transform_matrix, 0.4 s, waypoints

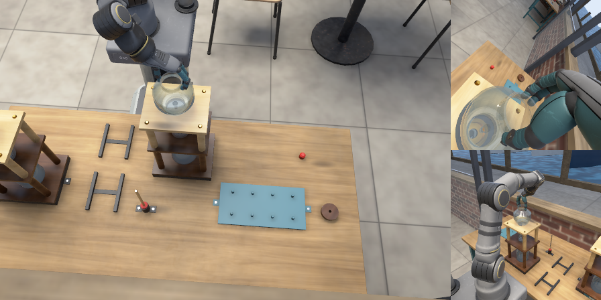R 452 191 452, -1 -1 -100, 17 98 -1, 50, tips 12 8 105, 18 70 105, 3 71 105. Base. Camera 1016 344 1206, -45 0 -90, -6 100 3
matrix: -0.985 0.174 -0.008 0.452 0.174 0.985 -0.007 0.191 0.007 -0.009 -1.000 0.452; gripper: 0.050; thumb: 0.012 0.008 0.105; index: 0.018 0.070 0.105; middle: 0.003 0.071 0.105
base: 0.000 0.000 0.000

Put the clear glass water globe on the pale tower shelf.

matrix: -0.985 0.175 -0.008 0.452 0.175 0.985 -0.007 0.191 0.006 -0.008 -1.000 0.441; gripper: 0.035; thumb: 0.014 0.039 0.098; index: 0.017 0.049 0.101; middle: 0.004 0.059 0.103
base: 0.001 0.000 0.000
